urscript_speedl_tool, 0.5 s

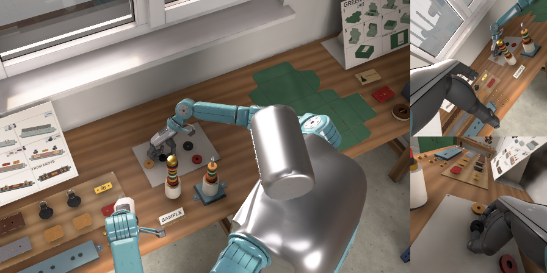R -95 1553 1015, 7 93 -36, -98 0 -21, 13, tips 17 27 106, 18 66 107, 6 44 70. L -150 1204 574, 0 100 0, 22 0 -97, 96, tips 15 12 123, 21 -106 124, 4 -106 125. Base. Camera 1558, 3 81 59, 100 -4 0

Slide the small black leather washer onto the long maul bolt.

speedl(in_tool([0.116, -0.069, -0.117, 0.04, -0.02, -0.12]), a=5) # right
rq_move(228) # right
set_thumb([0.000, -0.004, 0.003]) # right
set_index([-0.001, 0.004, 0.001]) # right
set_middle([0.000, 0.000, -0.005]) # right
speedl(in_tool([0.000, 0.000, 0.000, 0.00, 0.00, 0.00]), a=5) # left
rq_move(0) # left
set_thumb([0.000, 0.000, 0.000]) # left
set_index([0.000, 0.000, 0.000]) # left
set_middle([0.000, 0.000, 0.000]) # left
set_base([0.000, 0.000, 0.000])
